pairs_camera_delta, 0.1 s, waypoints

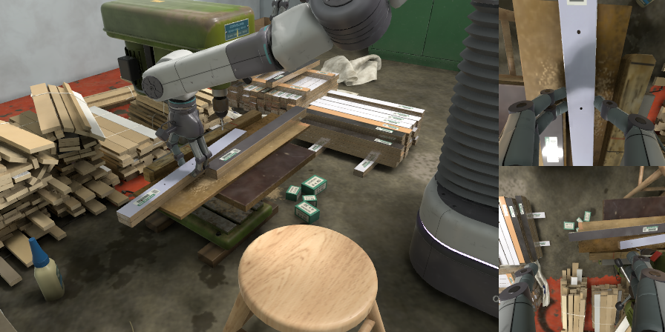R 117 -396 1031, 3 85 53, -63 43 -65, 126, tips 0 -75 146, 12 74 147, -12 74 147. L -145 -2 923, 0 84 55, -80 -32 50, 35, tips 0 25 145, 12 -28 146, -12 -26 146. Camera 512, -3 -85 -53

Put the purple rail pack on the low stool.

R: position x=+0 y=+0 z=+0 rotation rx=+0.0 ry=-0.1 rz=+0.1 | L: position x=+0 y=-8 z=-5 rotation rx=-0.5 ry=+0.6 rz=+0.5 grip=-15 thumb thumb_x=+0 thumb_y=-21 thumb_z=-8 index index_x=+0 index_y=+19 index_z=-5 middle middle_x=+0 middle_y=+18 middle_z=-5
